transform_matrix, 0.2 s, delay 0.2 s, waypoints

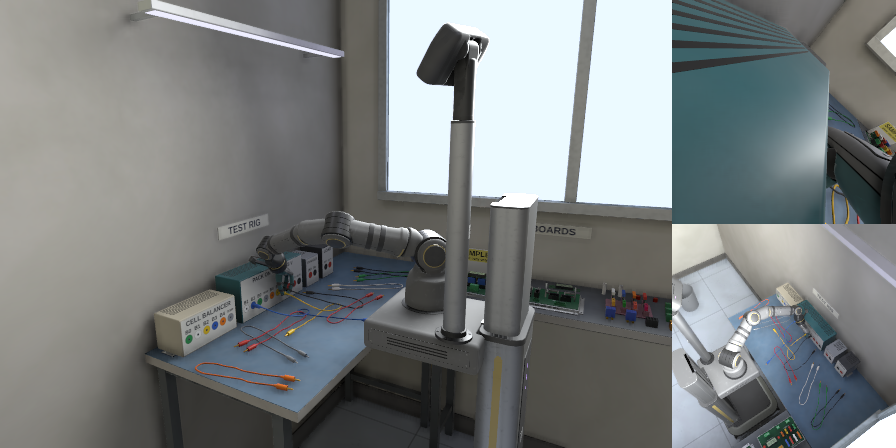R 597 -13 51, 9 5 -99, -6 -100 -6, 5, tips 10 31 104, 21 49 106, 3 49 105. Base. Camera -322 1138 625, 50 -84 -22, -86 -51 -2
matrix: 0.994 -0.058 0.087 0.597 -0.063 -0.997 0.051 -0.013 0.084 -0.056 -0.995 0.051; gripper: 0.005; thumb: 0.010 0.031 0.104; index: 0.021 0.049 0.106; middle: 0.003 0.049 0.105
base: 0.000 0.000 0.000

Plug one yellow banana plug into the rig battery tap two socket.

matrix: 0.994 -0.048 0.097 0.608 -0.054 -0.997 0.054 -0.008 0.095 -0.059 -0.994 0.052; gripper: 0.000; thumb: 0.016 0.058 0.091; index: 0.016 0.030 0.097; middle: 0.004 0.039 0.100
base: -0.001 0.000 0.000
